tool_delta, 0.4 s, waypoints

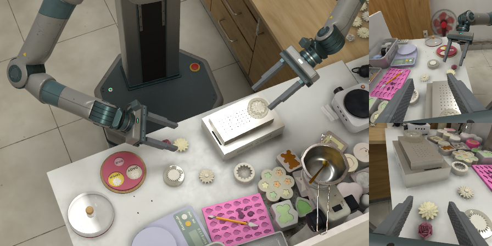R -2 1729 919, 83 56 0, 0 0 -100, 73. L 275 1552 968, -73 49 -48, -55 0 84, 70. Base. Camera 2545, 2 87 49, 100 -2 0

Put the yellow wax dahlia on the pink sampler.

R475500547501500500500 L500500500 B500500500
